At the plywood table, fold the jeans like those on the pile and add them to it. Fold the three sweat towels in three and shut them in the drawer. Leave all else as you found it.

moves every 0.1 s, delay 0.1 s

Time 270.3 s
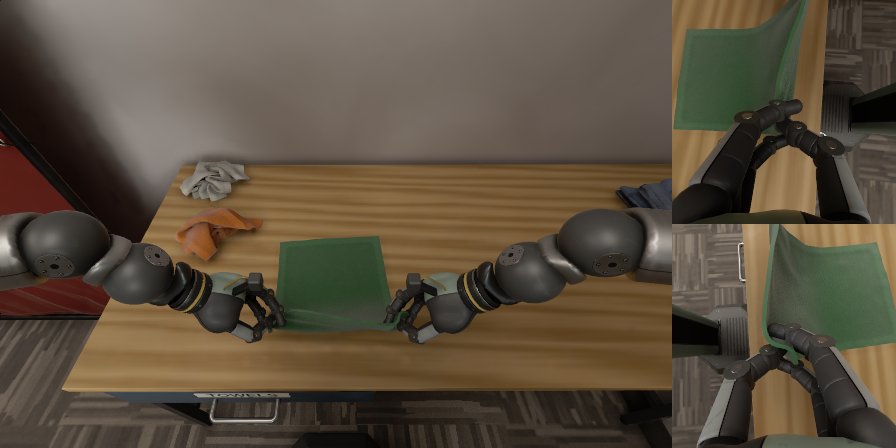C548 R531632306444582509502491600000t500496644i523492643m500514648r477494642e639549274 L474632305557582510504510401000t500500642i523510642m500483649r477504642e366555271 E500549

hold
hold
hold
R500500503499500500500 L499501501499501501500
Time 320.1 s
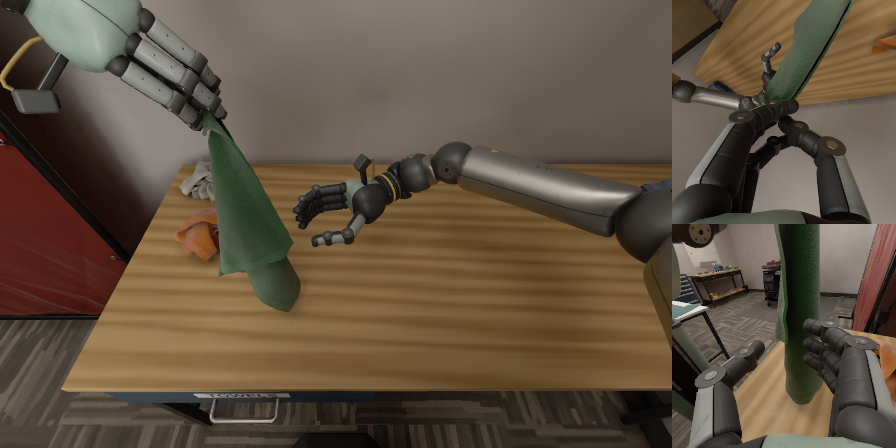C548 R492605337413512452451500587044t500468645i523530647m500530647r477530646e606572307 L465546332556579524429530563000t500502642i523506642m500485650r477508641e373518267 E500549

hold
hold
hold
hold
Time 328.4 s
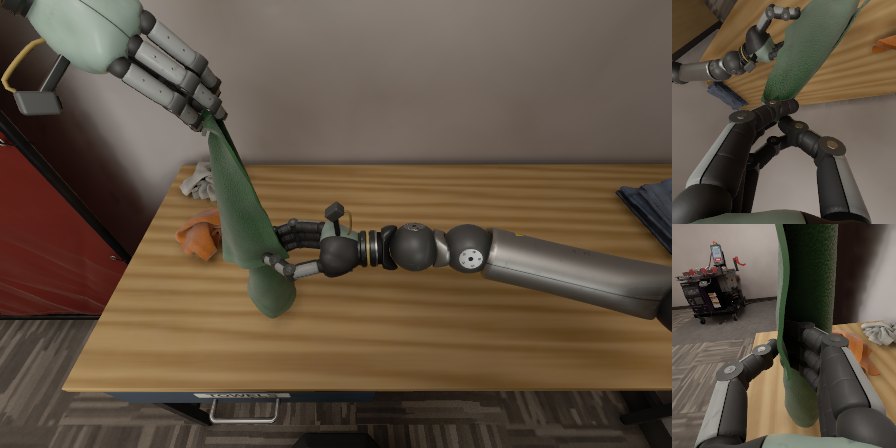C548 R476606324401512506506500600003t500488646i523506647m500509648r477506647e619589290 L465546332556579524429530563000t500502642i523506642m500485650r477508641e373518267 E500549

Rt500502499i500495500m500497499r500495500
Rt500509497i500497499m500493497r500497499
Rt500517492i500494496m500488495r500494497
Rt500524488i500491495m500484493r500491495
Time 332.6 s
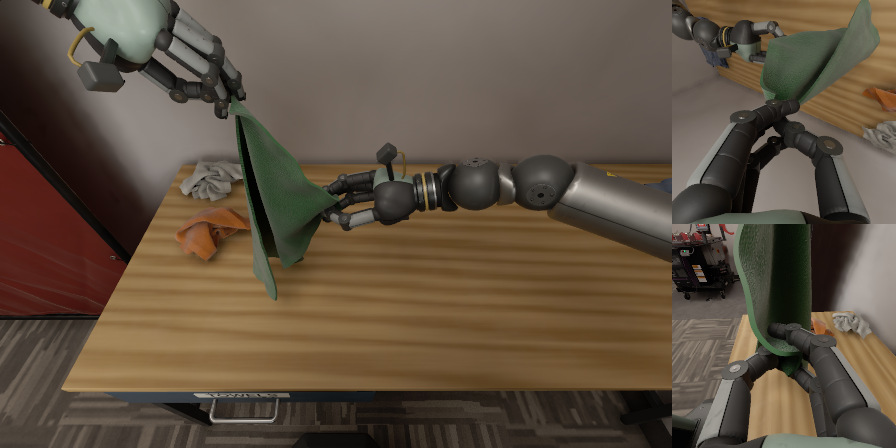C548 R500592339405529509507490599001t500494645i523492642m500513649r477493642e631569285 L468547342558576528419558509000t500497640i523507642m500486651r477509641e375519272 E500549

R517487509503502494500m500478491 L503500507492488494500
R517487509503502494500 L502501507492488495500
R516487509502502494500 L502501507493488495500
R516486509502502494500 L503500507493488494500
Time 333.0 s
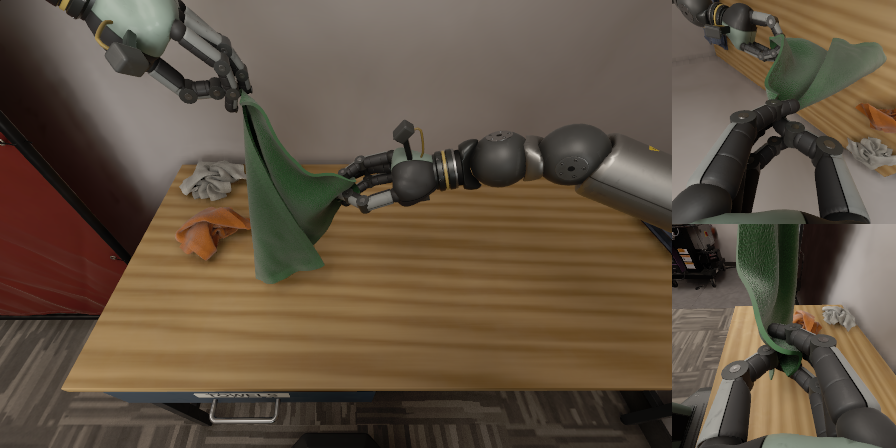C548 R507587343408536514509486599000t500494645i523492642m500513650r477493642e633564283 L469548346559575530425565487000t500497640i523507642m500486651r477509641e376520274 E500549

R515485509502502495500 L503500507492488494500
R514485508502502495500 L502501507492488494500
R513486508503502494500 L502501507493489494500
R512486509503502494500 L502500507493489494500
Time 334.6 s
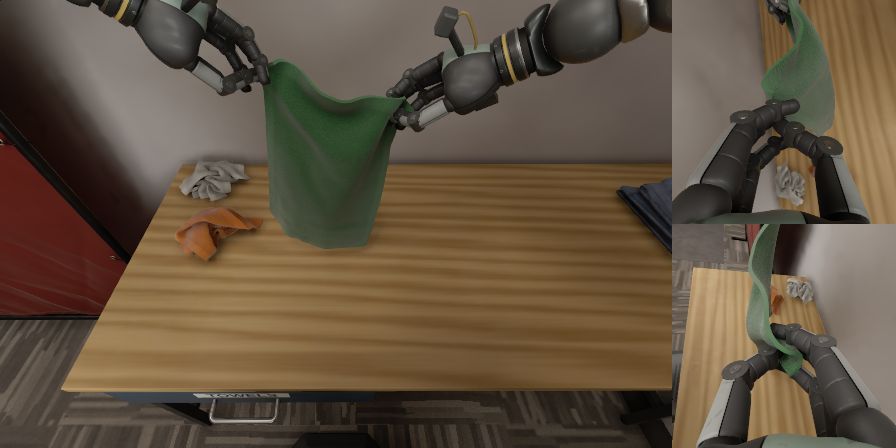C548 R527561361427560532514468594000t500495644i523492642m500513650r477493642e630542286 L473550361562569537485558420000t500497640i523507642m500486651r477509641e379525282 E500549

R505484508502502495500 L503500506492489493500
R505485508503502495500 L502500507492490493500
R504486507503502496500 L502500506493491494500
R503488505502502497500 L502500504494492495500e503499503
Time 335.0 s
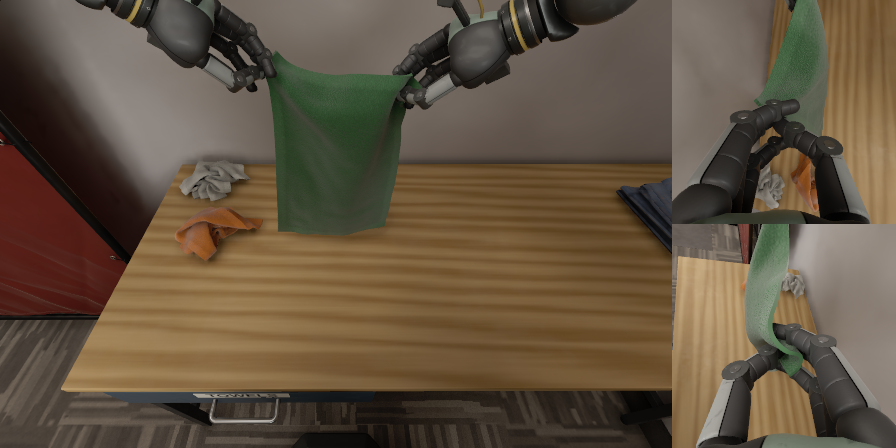C548 R529555365432564536514463592000t500495644i523492642m500513650r477492642e627537289 L474550365563567539504547412000t500497640i523507642m500486650r477509641e380526284 E500549

R502491504501501497500 L501499503496494496500
R501493502501501498500 L501499502497496498500
R501496500 L500500500498498499500
hold
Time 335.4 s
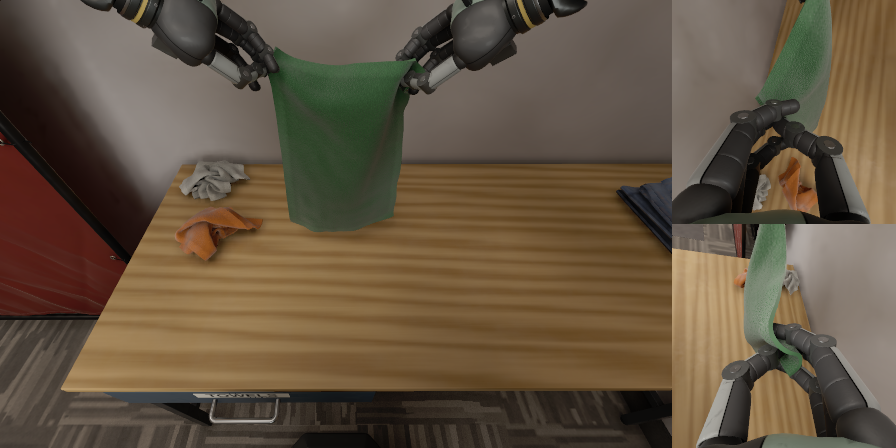C548 R530551367436566539515461591000t500495644i523492642m500513650r477492642e625533290 L475550367563566540515540410000t500497640i523507642m500486650r477509641e381526285 E500549

hold
R500499499
hold
hold
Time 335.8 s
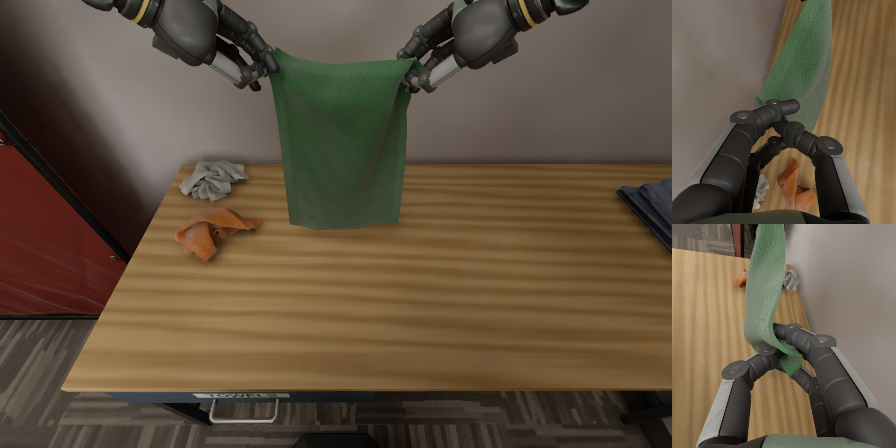C548 R531551367436566539515460591000t500495644i523492642m500513650r477492642e625533290 L475550367564566540516539409000t500497640i523507642m500486650r477509641e381526285 E500549

hold
hold
hold
hold
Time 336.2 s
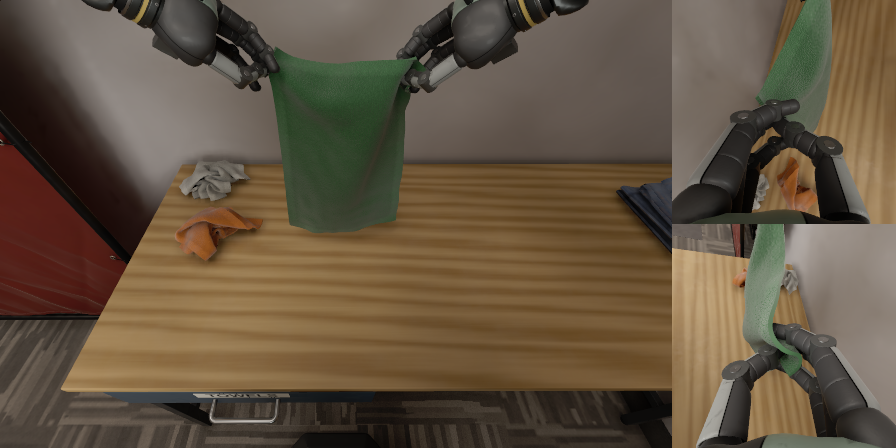C548 R531551368436566539515461591000t500495644i523492642m500513650r477492642e625533290 L475550367564566540516539409000t500497640i523507642m500486650r477509641e381526285 E500549

hold
hold
hold
hold
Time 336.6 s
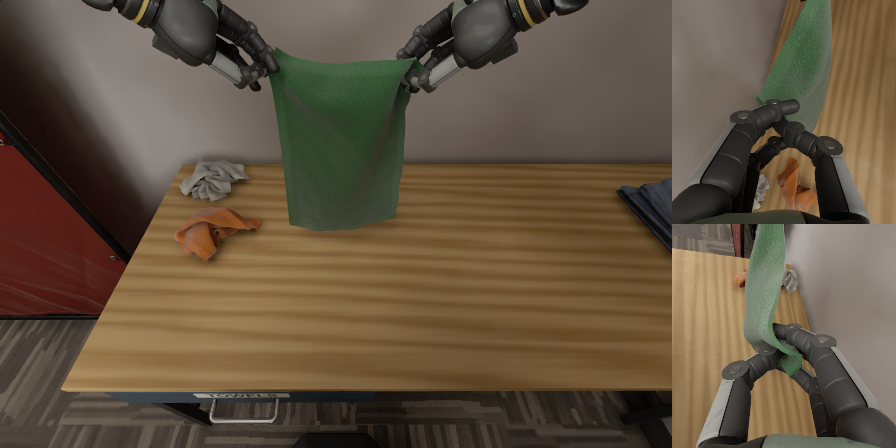C548 R531551368436566539515461591000t500495644i523492642m500513650r477492642e625533290 L475550367564566540516539409000t500497640i523507642m500486650r477509641e381526285 E500549

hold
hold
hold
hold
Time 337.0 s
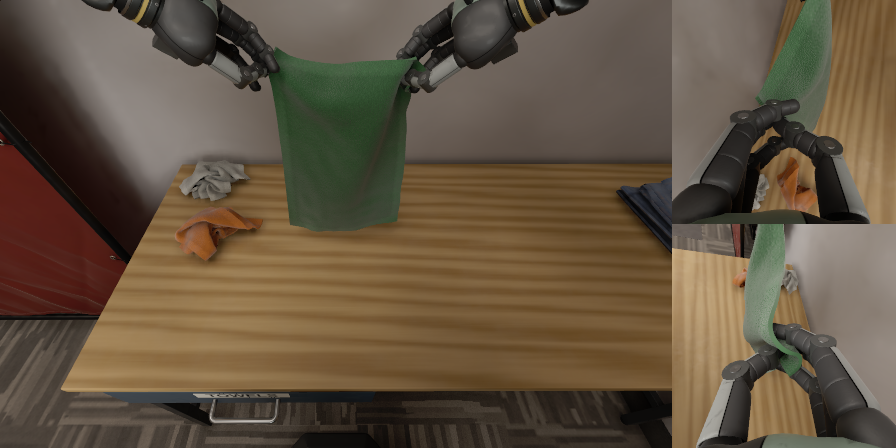C548 R531551368436566539515461591000t500495644i523492642m500513650r477492642e625533290 L475550367564566540516539409000t500497640i523507642m500486650r477509641e381526285 E500549

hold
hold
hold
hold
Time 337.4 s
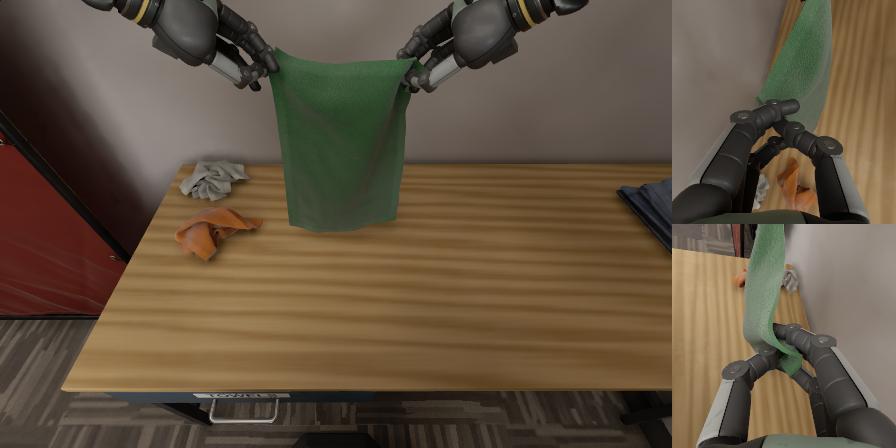C548 R531551368436566539515461591000t500495644i523492642m500513650r477492642e625533290 L475550367564566540516539409000t500497640i523507642m500486650r477509641e381526285 E500549

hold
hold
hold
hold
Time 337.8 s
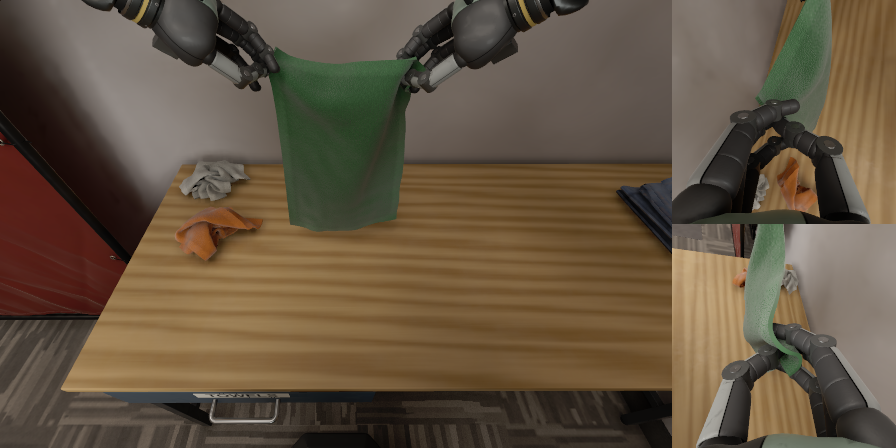C548 R531551368436566539515461591000t500495644i523492642m500513650r477492642e625533290 L475550367564566540516539409000t500497640i523507642m500486650r477509641e381526285 E500549

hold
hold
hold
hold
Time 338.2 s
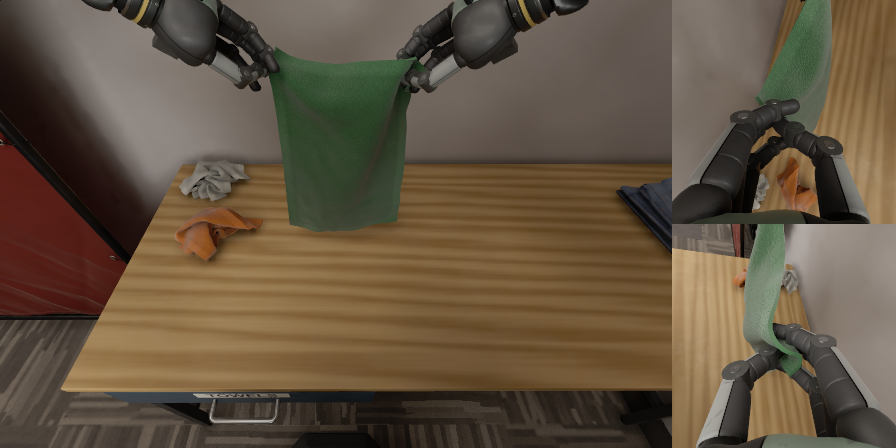C548 R531551368436566539515461591000t500495644i523492642m500513650r477492642e625533290 L475550367564566540516539409000t500497640i523507642m500486650r477509641e381526285 E500549

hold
R500502507501500500500 L500503507501500500500
R501506517 L499507518502499500500
R501512528502500500500e490501511 L498512529502499500500
R501516536503501500500e488502513 L498516535502499499500
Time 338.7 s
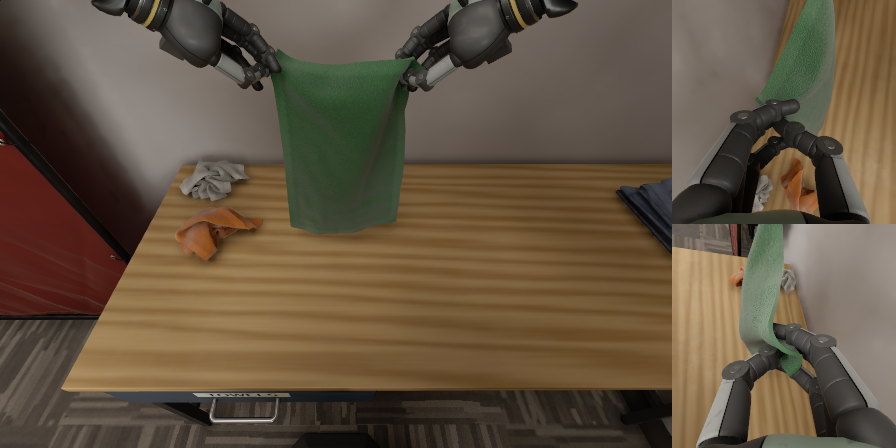C548 R531553373436565540515459590000t500495644i523492642m500513650r477492642e624534292 L474553373563566541516541410000t500497640i523507642m500486650r477509641e382527287 E500549

R502522533503501500500 L498523533503499499500
R502528524503501500500 L498530525503499500500
R501533505 L499534505
R500535487 L500535487
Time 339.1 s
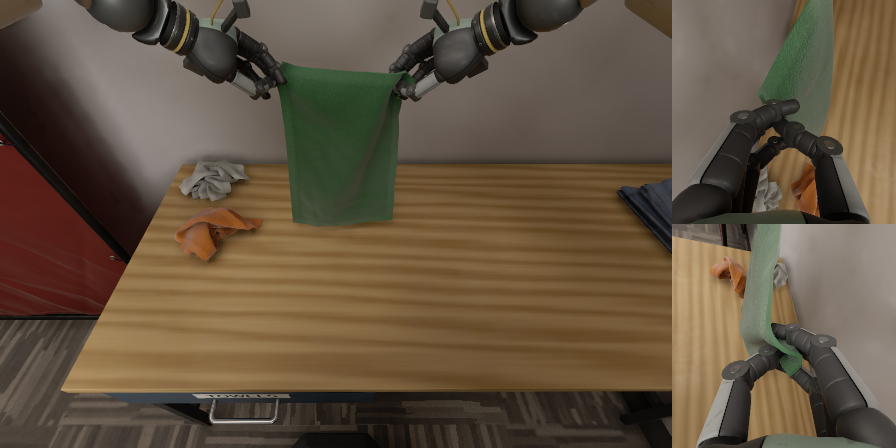C548 R531564386436564543516456588000t500496644i523492642m500513650r477492642e620537295 L474565385563564544517544412000t500497640i523507642m500486650r477509641e385531292 E500549

R500534474499500499500 L500534475499500500500e487515491
R500531469497499499500 L500531469498500501500
R500529467497499499500e512510488 L500529467497500502500
R501528467497499498500 L500528467496501502500
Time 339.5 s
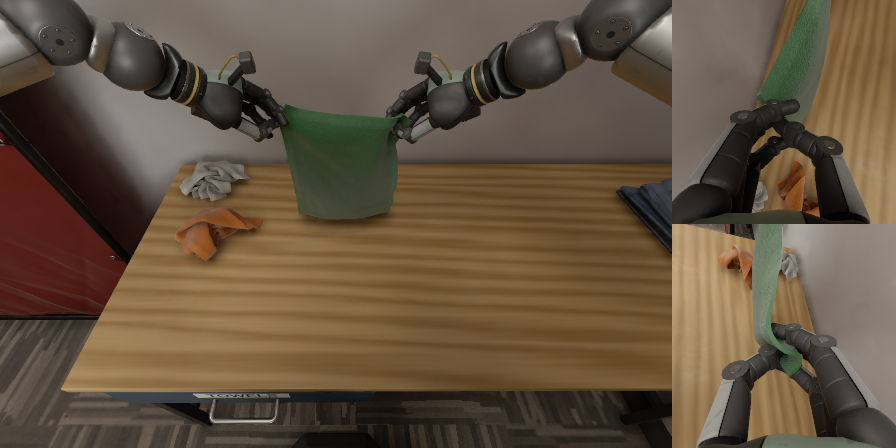C548 R531580375437566541515458590000t500496644i523492642m500513650r477492642e626545292 L474580375562566543517542411000t500497640i523507642m500486650r477509641e379538289 E500549

R501528466496499498500 L500527466496501502500
R500528465496499498500 L500527465496501502500
R500527464496499498500 L500527465496501502500
R500526465496499498500 L500527465497501502500
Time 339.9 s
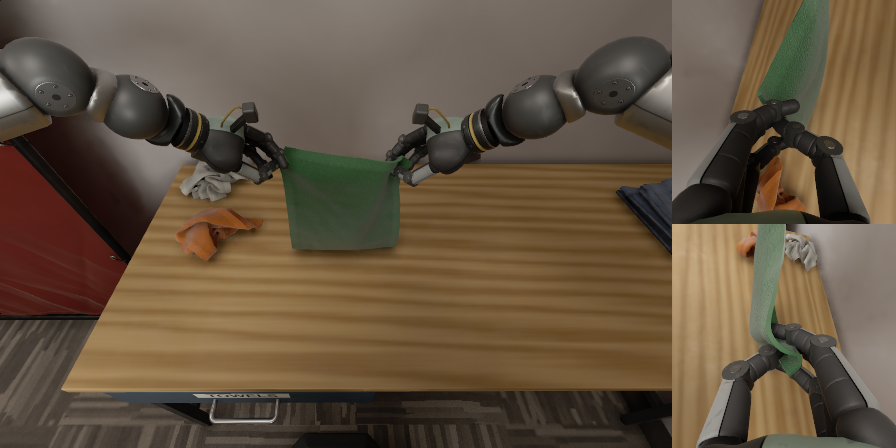C548 R532592360439570537513462592000t500496644i523492642m500513650r477492642e632550285 L474592360561570538514537408000t500497640i523507642m500486650r477509641e374543283 E500549

R500527465497499498500 L500527465496501502500e492506490
R500527465496499498500 L500527465496501502500
R501526465495499498500e506505490 L500526465496502501500
R501526464495498498500e506505490 L500526464495502501500
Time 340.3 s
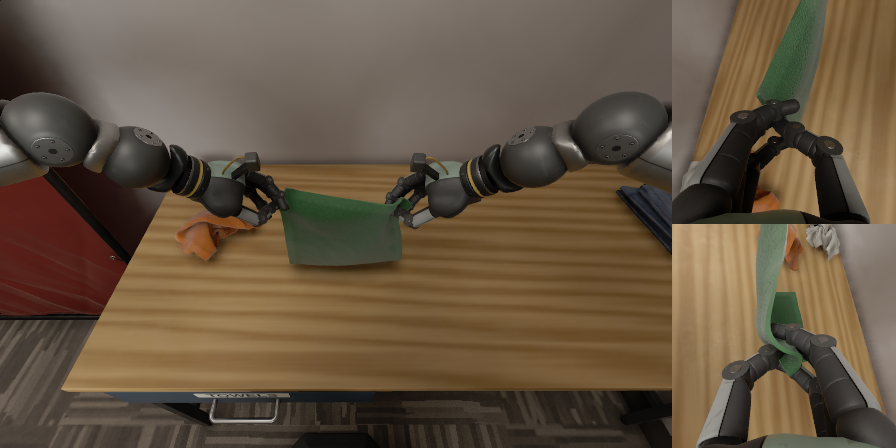C548 R532605346440573533511467594000t500496644i523492642m500513650r477492642e636554280 L474605345559573533512533406000t500497640i523507642m500486650r477509641e370547278 E500549

R500524463494498499500e506505490 L500525464494502502500
R500524463493498499500 L501524463493502502500
R500523464493498498500 L500524464493502502500
R500524463493498498500 L500524464493502502500
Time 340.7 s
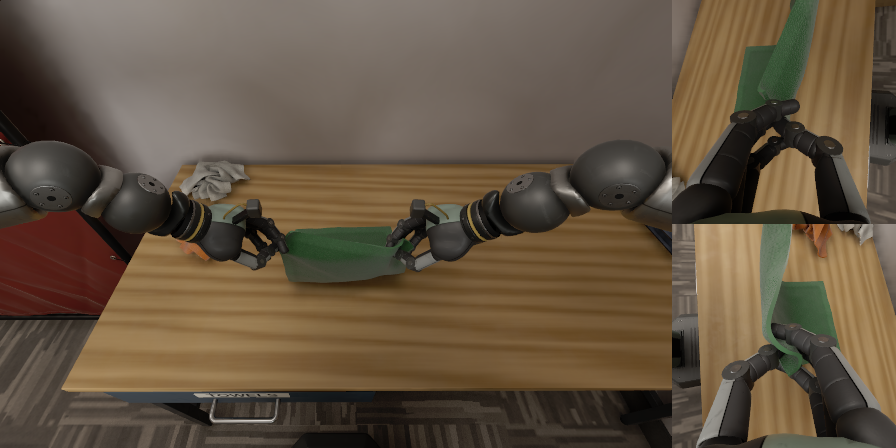C548 R532616330441577524508476597000t500496644i523492642m500513650r477492642e639556275 L474616329558577525509524403000t500497640i523507642m500486650r477509641e368550275 E500549

R500523463494497499500 L500523463493502501500
R500522464494497499500 L500522464493502501500
R500520467494498498500 L500520468494502502500e499504499
R500517473495499498500 L500518473495502501500e499503499
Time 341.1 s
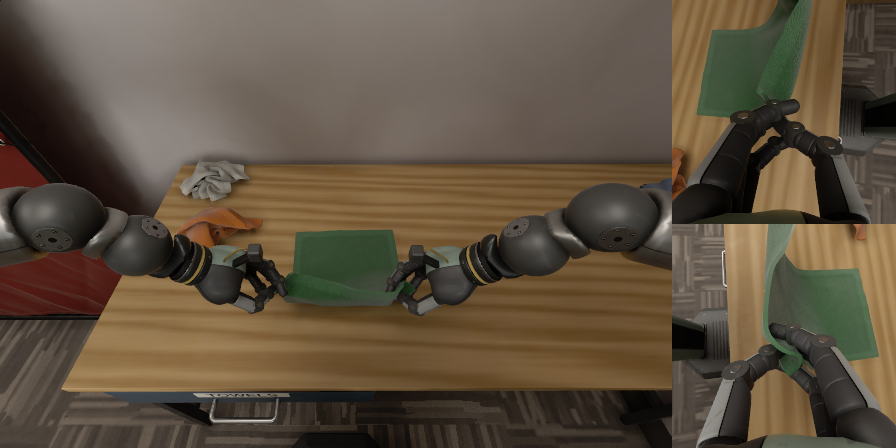C548 R532626314443581515504485599000t500496644i523492642m500513650r477492642e640560272 L474627314557581515505514401000t500497640i523507642m500487650r477509641e366554272 E500549

R501513480496499499500 L500513480497501501500
R500509485497499500500 L500508485498501501500
R500504492 L500504491
L500501497499500500500
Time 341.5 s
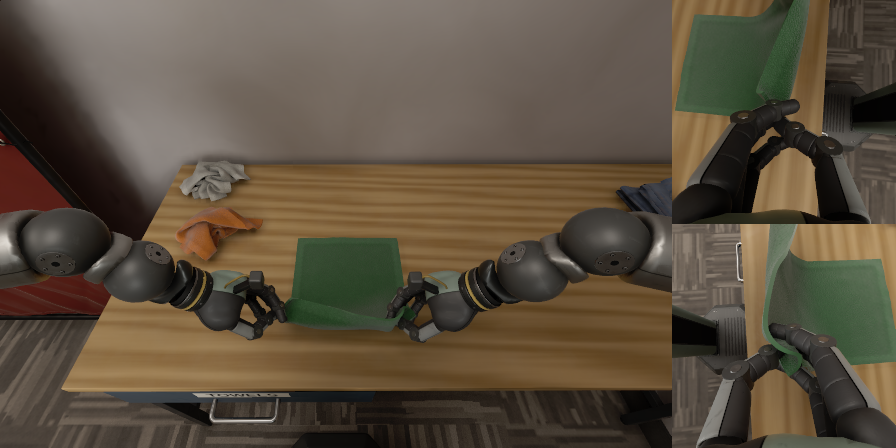C548 R532632306443582510502490599000t500496644i523492642m500513650r477492642e641562271 L474632306556582510503510401000t500497640i523507642m500487650r477509641e366556271 E500549

hold
hold
hold
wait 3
R499500499
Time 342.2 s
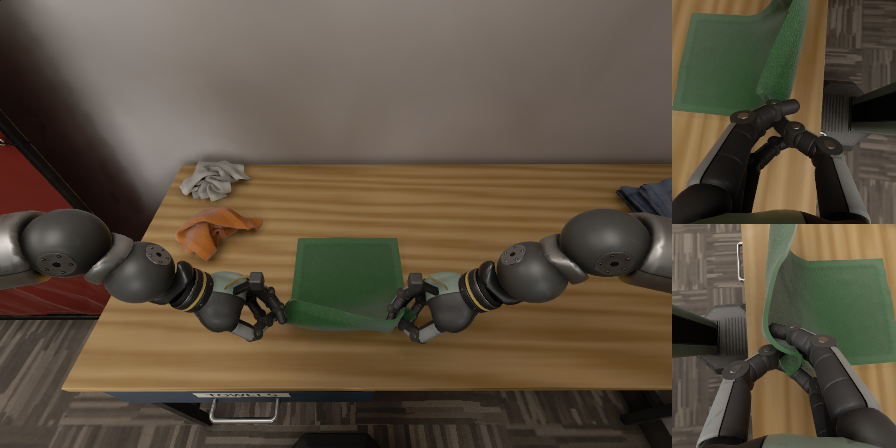C548 R532632306443582510502490599000t500496644i523492642m500513650r477492642e641562271 L474632305556582510504509401000t500497640i523507642m500487650r477509641e366556271 E500549

hold
hold
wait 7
R501501505498499499500 L500502504498501500500
R502503511495499498500 L501504510496501501500
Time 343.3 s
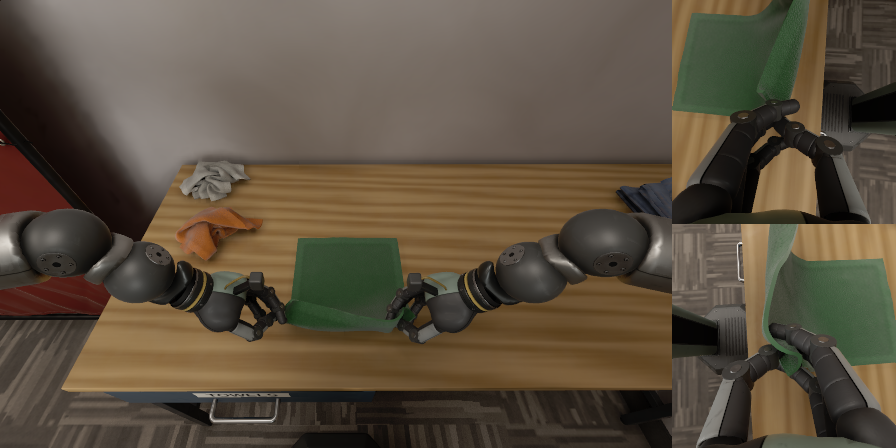C548 R532632306443582510502490599000t500496644i523492642m500513650r477492642e641562271 L474632305556582510504509401000t500497640i523507642m500487650r477509641e366556271 E500549

R502506519493498498500 L501507518494502502500
R503509525492498498500e487499523 L501509523492502502500
R503511526491498498500e484499526 L501511523492502503500
R503513524491497497500 L501513522492503503500
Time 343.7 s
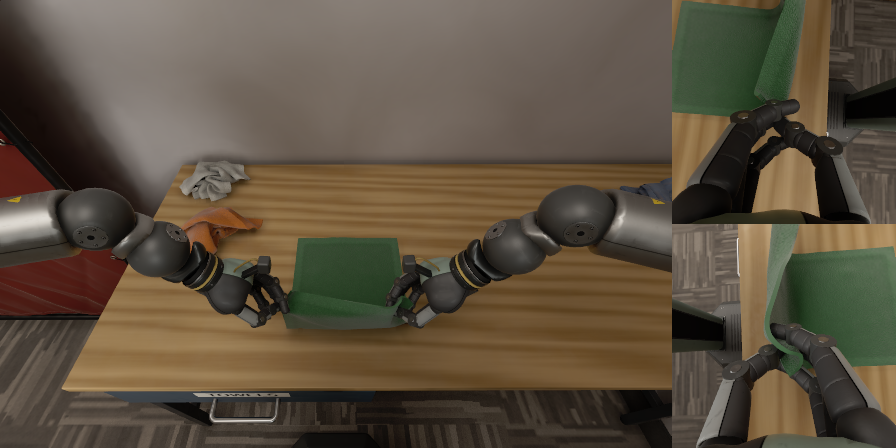C548 R533635314446584500499500600000t500496644i523492642m500513650r477492642e637562279 L474635313555584501501500400000t500497640i523507642m500487650r477509641e370556280 E500549

R503514523492497497500 L501514521492503502500
R502515523493498498500 L500515521493502502500
R501517522493498498500 L500517519493502502500
R501518521493498498500 L501518518493502502500
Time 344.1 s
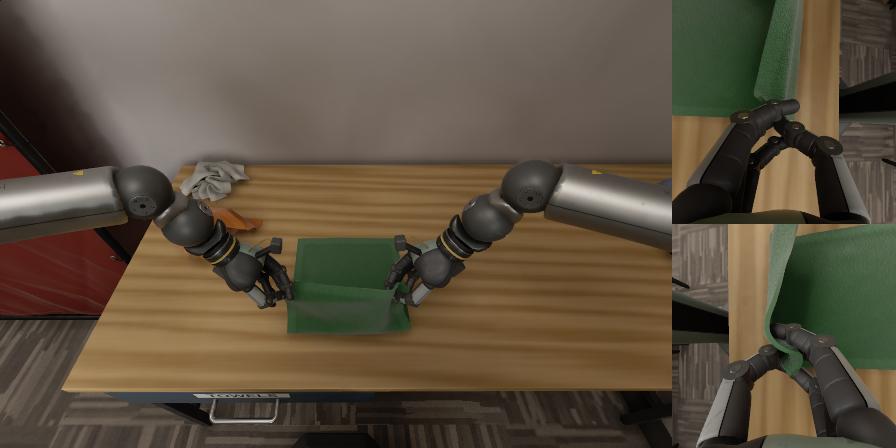C548 R534642324449585487496513599000t500496644i523492642m500513650r477492642e629564289 L475642322552585488497488401000t500497640i523507642m500487650r477509641e379557290 E500549

R501519519494498498500 L501519517494502502500
R501520518495499498500 L500520515494501502500e522505519
R501518514495499498500 L500518512495501502500e521504518
R501515511496499499500 L500515510496501501500e518505514
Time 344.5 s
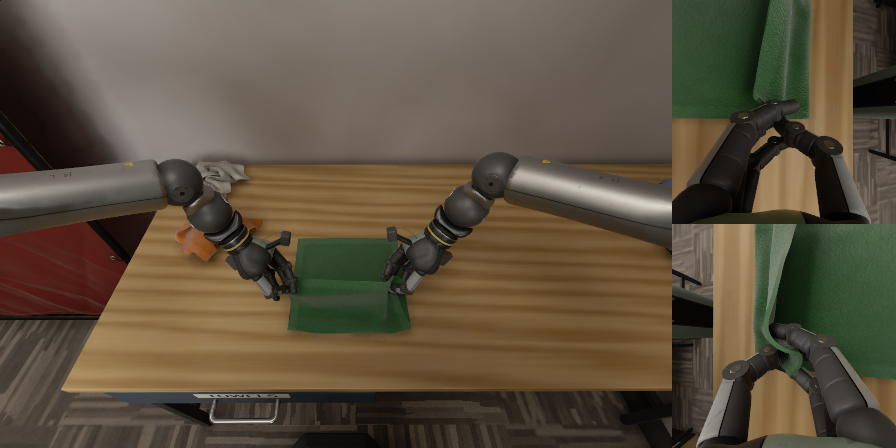C548 R534651333452584477493523597000t500496644i523492642m500513650r477492642e619567298 L475651330549584478495477403000t500497640i523507642m500487650r477509641e388560299 E500549

R500512508497499499500 L500512506497501501500
R500509504498499499500 L500508504
R500503502 L500504502499500500500
hold
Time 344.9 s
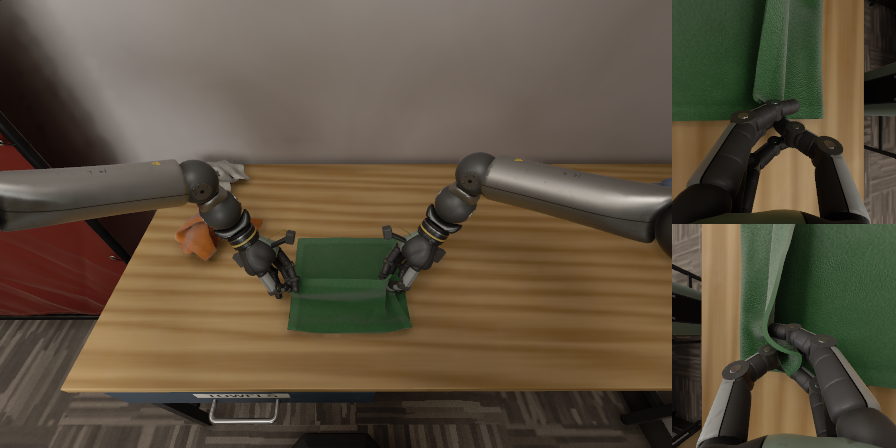C548 R534657337453583471492529595000t500496644i523492642m500513650r477492642e613568303 L475656333547584473493473404000t500497640i523507642m500487650r477509641e394561303 E500549

R500499499
hold
hold
Lt500513503i500498499m500495499r500494501
Li500500498r500495500
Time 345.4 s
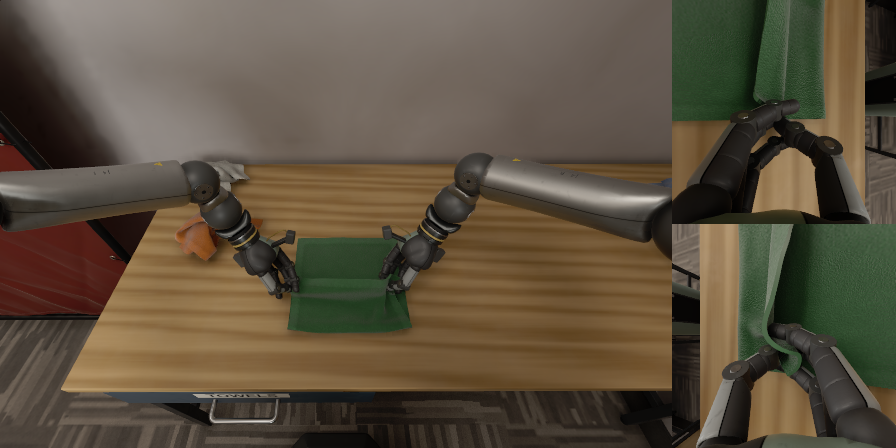C548 R534657337453584471492529596000t500496644i523492642m500513650r477492642e612569303 L475657334548583472494472404000t500497640i523507642m500487650r477509641e394561304 E500549

Lt500513503i500501498r500495500
Lt500514503i500502497m500495499r500494501
Lt500514503i500502497m500495499r500493502
Lt500514502i500502497m500495499r500492502
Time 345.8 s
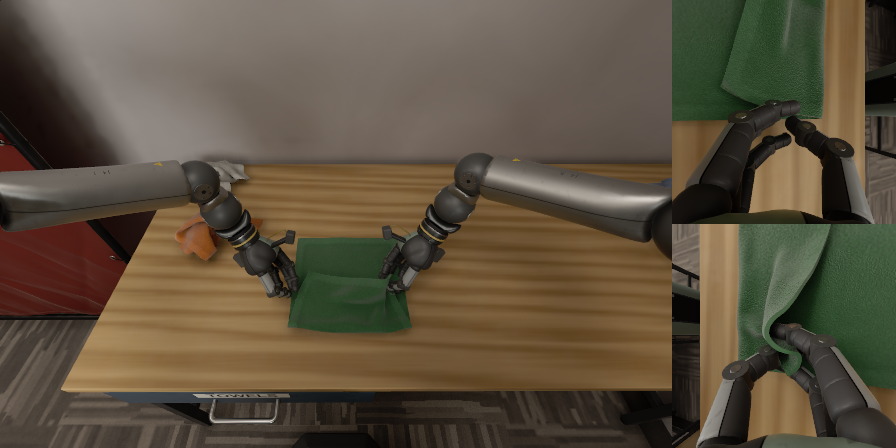C548 R534657337453584471492528596000t500496644i523492642m500513650r477492642e612569303 L475657334548583472494472404012t500513644i523508639m500482649r477502642e394561304 E500549

Lt500514501i500502497m500495499r500492502
Lt500514501i500502497m500494499r500492502
Lt500514500i500502496m500493499r500491502
Lt500513500i500502497m500492500r500491502
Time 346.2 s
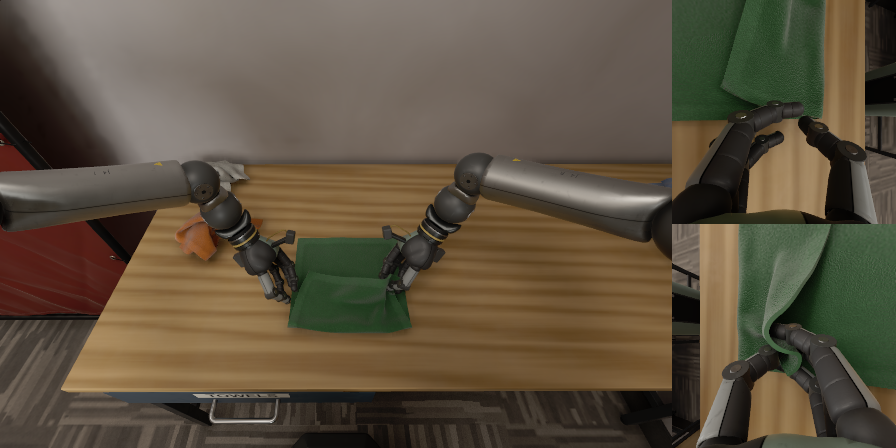C548 R534657337453584471492528596000t500496644i523492642m500513650r477492642e612569303 L475657334548583472494472404034t500528646i523511635m500476647r477493644e394561304 E500549

Li500502497m500491500r500491502
Li500502496m500491500r500491501
Rt500517490 Li500502496m500491499r500491501
R500499500t500506495i500510503m500488494r500511503 L497499499i500502496m500492499r500491500
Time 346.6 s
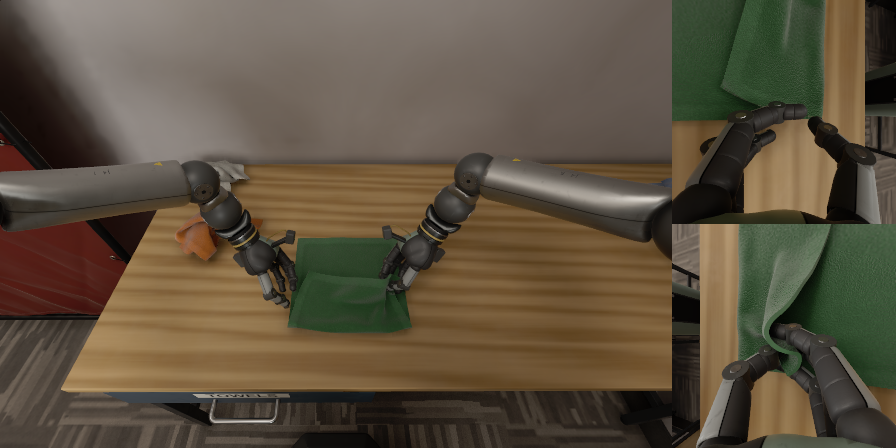C548 R534657337453584471492528596000t500496644i523492642m500513650r477492642e612569303 L475657334548583472494472404054t500538645i523513630m500466647r477483646e394561304 E500549

R501499501t500483500i500527505m500509497r500527505 L495498499i500502496r500491501
R501499501t500467501i500539504m500519497r500539504e496497504 L494497500i500502496r500491501
R501498501t500465502i500532502m500520498r500531502e496497504 L494497500i500502496r500490500
R500498502i500522500m500520499r500522500e496498503 L494497500i500501496m500499500r500491500
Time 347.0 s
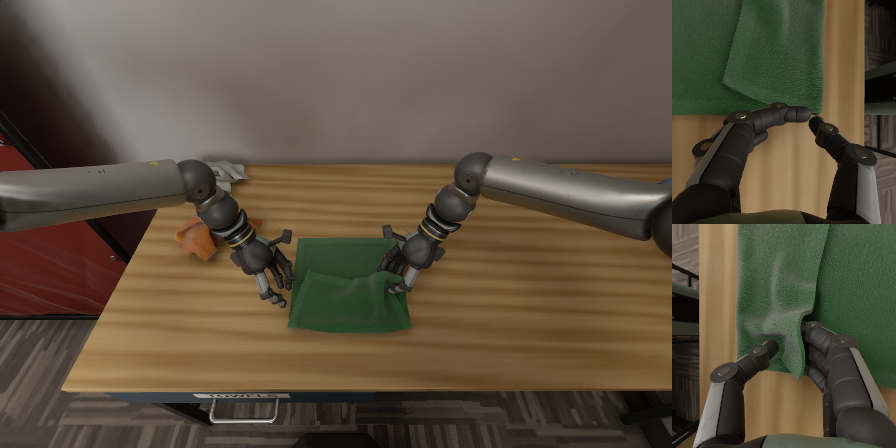C548 R535657338453584471492529595027t500478645i523520647m500523647r477521647e612568303 L473656334548583472494472404061t500539645i523516625m500460646r477472647e393561303 E500549

R500499501t500487500i500513500m500511500r500512500 L495497500i500501496r500491499
R501499501t500495500r500507500 L495496500i500501496r500491499
R501499501m500502500 L494496499i500501496
R501498501 L494497499i500501496r500496500
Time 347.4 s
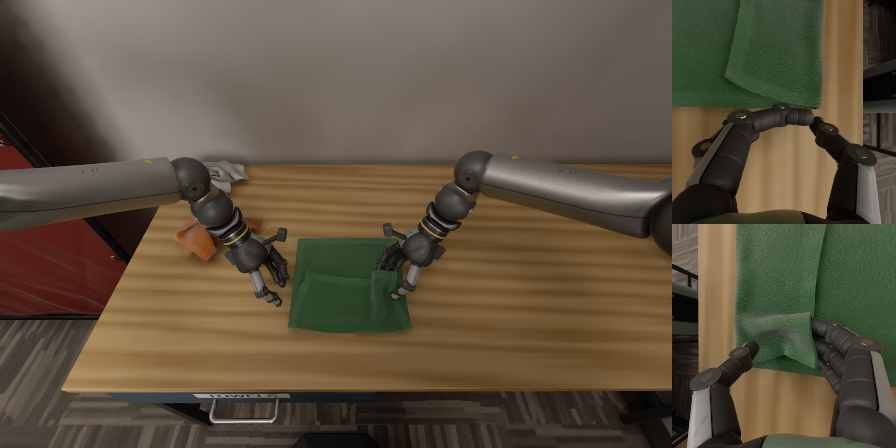C548 R535657339453584471492529596059t500461645i523537647m500537647r477537647e612567304 L470655334548583472494472404062t500539645i523517620m500459646r477461646e392560302 E500549

R501498501 L494497500i500501496
R500499501 L494497500
R500499501 L495497500
hold
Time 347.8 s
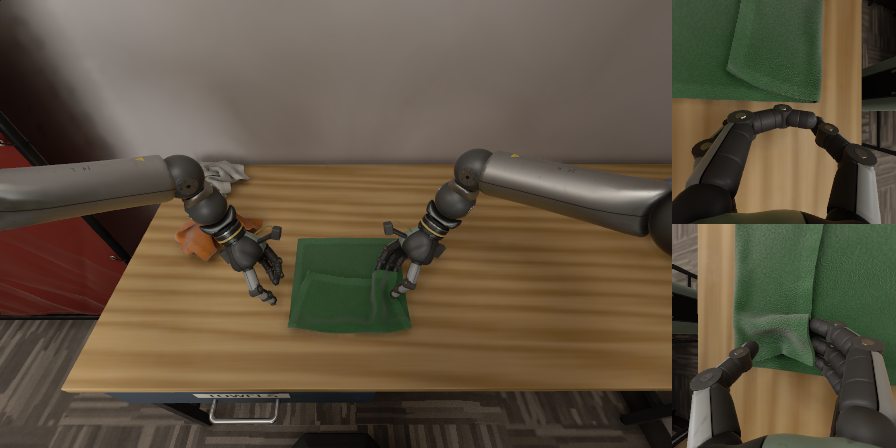C548 R535656340453584471492529596059t500461645i523538647m500538647r477537647e611567304 L468654334548583472494472404062t500539645i523518616m500459646r477459647e390559301 E500549

hold
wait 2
R501497500 L505498499500501501500t500499499i500481518m500504500r500505500
R501495500 L511497499500501502500t500501499i500454528m500503500r500504500
R501492500500500501500 L517496499500501504500t500501500i500456525r500503500
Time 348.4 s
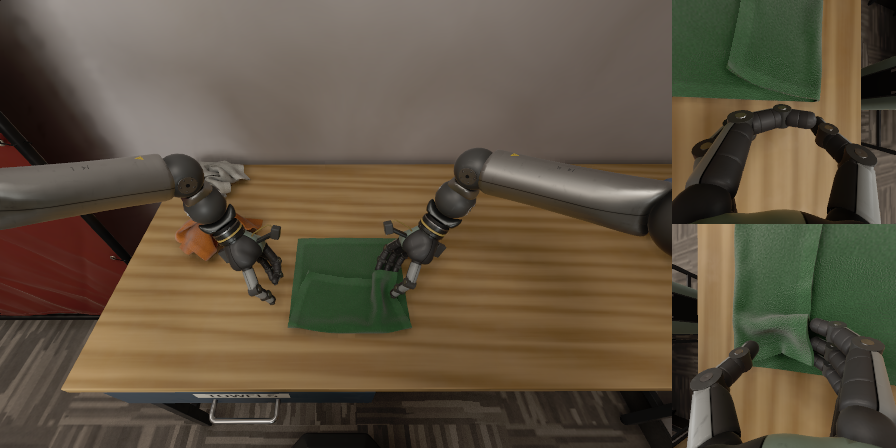C548 R536656340453584471492529595059t500461645i523538647m500538647r477537647e611567304 L468654334547584472493472404061t500539645i523516620m500460646r477459647e391559302 E500549

R501490500 L521495499500501505500t500501500
R501489501500501501500 L524494499500501506500i500478505
R500489501 L524493500501501506500
R500490499500500501500 L523494500501501505500e524493515
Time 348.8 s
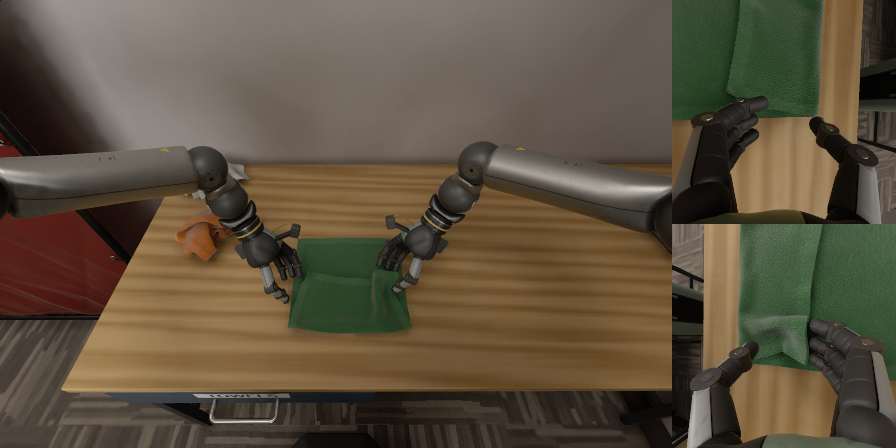C548 R536652341452583471492528596059t500461645i523538647m500538647r477537647e612566304 L477652335541587471494471405060t500539645i523472645m500462646r477462647e398558307 E500549

R499491497 L523496499500501505500
R496494490 L522499499
R493497484 L520502499
R491503482 L517507499
